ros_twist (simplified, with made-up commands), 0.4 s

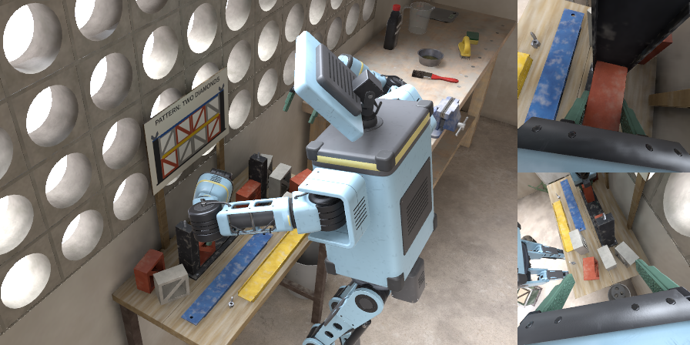R 402 -284 313, 10 56 -82, 99 -17 0, 110. L 460 252 87, -1 53 -85, 100 -1 -1, 50. Base. Camera -417 1314 1453, 41 -67 -62, -85 -53 1

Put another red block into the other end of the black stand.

right_twist: {linear: {x: 0.000, y: 0.000, z: 0.000}, angular: {x: 0.00, y: 0.00, z: 0.00}}
right_gripper: {position: 0.110}
left_twist: {linear: {x: 0.000, y: 0.004, z: -0.003}, angular: {x: -0.01, y: 0.00, z: 0.00}}
left_gripper: {position: 0.068}
cmd_vel: {linear: {x: 0.000, y: 0.000}, angular: {z: 0.000}}
